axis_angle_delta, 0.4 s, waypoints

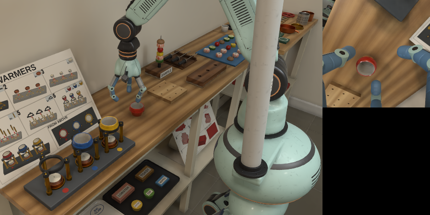R 404 130 134, -1 1 -100, 100 8 -1, 70, tips 0 -43 146, 38 21 146, -37 21 146. Base. Camera -229 873 737, 45 -70 -55, -81 -58 6

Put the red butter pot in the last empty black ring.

position: 1.9 -7.0 -3.6; rotation: -0.15 -0.08 0.99 3.4; gripper: 7.1; thumb: 0.0 -0.1 0.0; index: 0.0 0.0 0.0; middle: -0.1 0.0 0.0
base: 0.0 0.0 0.0
